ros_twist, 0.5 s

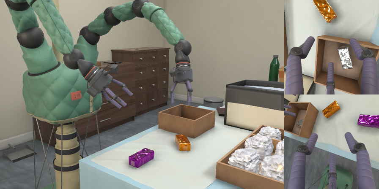R 592 -135 182, 57 48 -66, 65 -76 1, 64. L 709 114 146, 24 -32 -92, -85 -53 -4, 79. Camera 1267 -861 440, -61 76 -23, 78 63 0

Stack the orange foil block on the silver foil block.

right_twist: {linear: {x: 0.000, y: -0.001, z: 0.000}, angular: {x: 0.00, y: 0.00, z: 0.00}}
right_gripper: {position: 0.064}
left_twist: {linear: {x: 0.071, y: -0.137, z: -0.087}, angular: {x: 0.07, y: -0.29, z: -0.35}}
left_gripper: {position: 0.079}
